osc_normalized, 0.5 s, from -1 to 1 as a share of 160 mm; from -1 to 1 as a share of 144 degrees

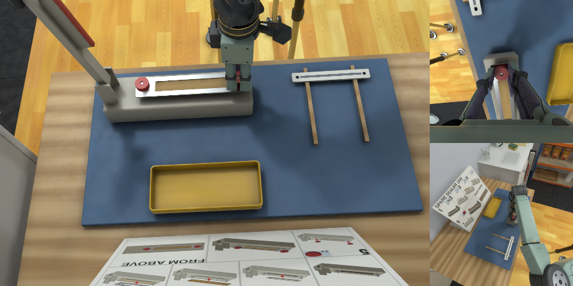R 672 -178 905, 0 0 -100, 97 -26 0, 26. Camera 1113 -260 1580, -42 2 -91, 16 98 -6

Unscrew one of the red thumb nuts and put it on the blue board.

[0.000, 0.000, 0.000, 0.000, 0.000, 0.001, 0.32]
